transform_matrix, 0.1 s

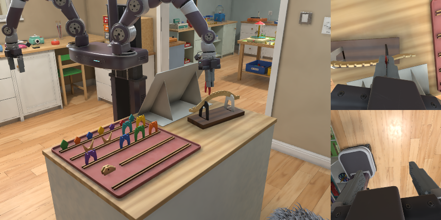R 322 -432 198, 0 0 -100, 0 -100 0, 94. L -51 636 208, 12 17 -98, 85 -53 1, 6. Base. Camera 1178 1270 650, -74 -54 -39, -59 81 0
right matrix: 1.000 0.000 -0.001 0.322 0.000 -1.000 0.002 -0.432 -0.001 -0.002 -1.000 0.198; gripper: 0.094
left matrix: 0.516 0.848 0.123 -0.051 0.830 -0.531 0.172 0.636 0.211 0.014 -0.977 0.208; gripper: 0.006
base: 0.000 0.000 0.000

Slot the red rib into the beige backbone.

right matrix: 1.000 0.000 -0.001 0.321 0.000 -1.000 0.000 -0.432 -0.001 0.000 -1.000 0.199
left matrix: 0.421 0.902 0.091 -0.102 0.883 -0.431 0.185 0.653 0.206 0.002 -0.978 0.204; gripper: 0.000
base: 0.000 0.000 0.001
